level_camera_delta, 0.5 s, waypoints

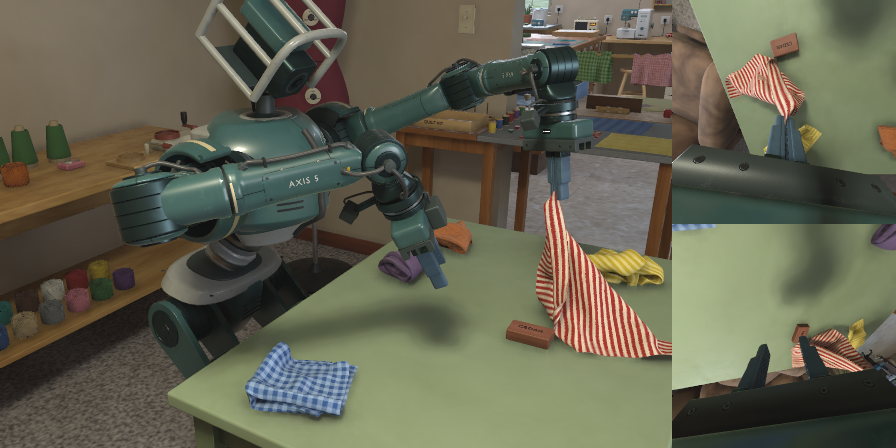R 144 400 868, 44 88 20, 7 -26 96, 42. L 374 341 1042, 10 98 -14, -50 18 85, 2. Base. Camera 1362, -1 35 94, 100 2 0

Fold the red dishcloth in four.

R494503499500469480507 L478402505492489494499 B500500500
